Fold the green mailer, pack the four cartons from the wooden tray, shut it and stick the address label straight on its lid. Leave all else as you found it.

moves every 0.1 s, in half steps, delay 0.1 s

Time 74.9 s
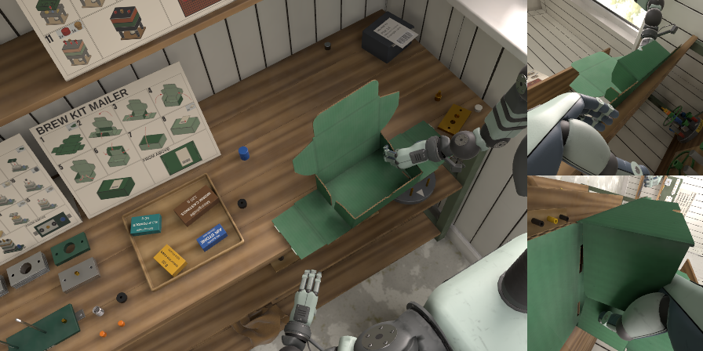C559 R554789429455559567417500445000t513534603i518545605m503546605r489545603e614697406 L498810345522562576483579441066t512500605i518421606m504421605r489421603e464746273

hold
hold
R502508499500500500500
hold
hold
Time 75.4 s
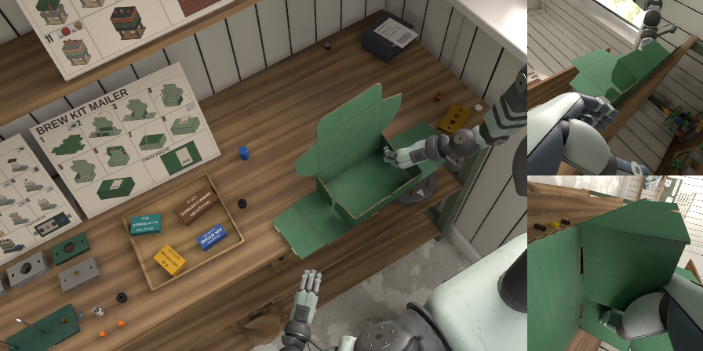C559 R555790429456561566417500445000t513535603i518545605m503546604r489545603e613696406 L498810345522562575483579440066t512500605i518421606m504421605r489421603e464746273

Rt503517492i499487494m500499500r500497499 L497514505
Rt505526486i499482491m500496499r501496498 L495530512e515526502
Rt505530482i498479488m500495498r501495498 L493528522e516526504
L493518527
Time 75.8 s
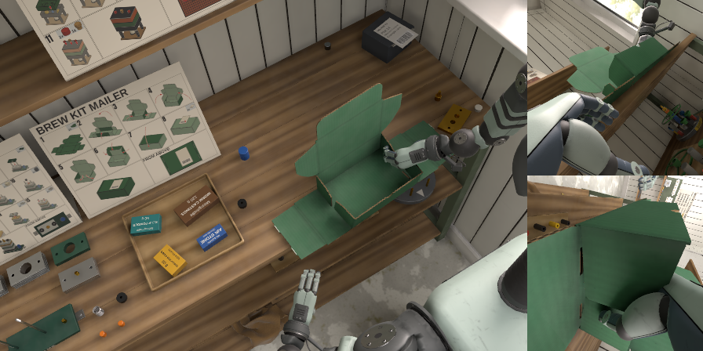C559 R555790429456561566417500445000t513536603i517545605m503546605r489544603e613696406 L497814346522562575483579440066t512500605i518421606m504421605r489421603e465748274

L492506531
Ri499478488 L490500534
Rt505529482 L490498534
L491496529
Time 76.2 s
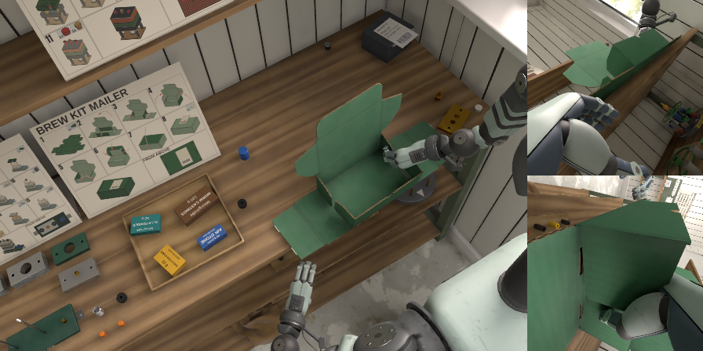C559 R555790429456561566417500445000t513536603i517545605m503546604r489544603e613696406 L494816354522562576483579441066t512500605i518421606m504421605r489421603e466751277

L492484517498502501500
L497474503494504502500
L498468499494506502500
L498468499494508502500
